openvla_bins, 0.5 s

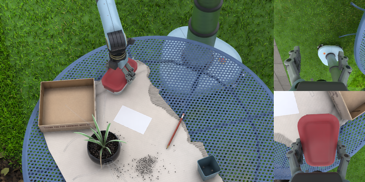R -72 -68 1697, 2 52 85, -86 -43 28, 95. L 758 -198 1672, 1 52 85, -93 32 -18, 104. Camera 2207, -1 -52 -85

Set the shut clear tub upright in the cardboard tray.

97 121 85 128 140 148 210 128 128 128 128 128 128 255
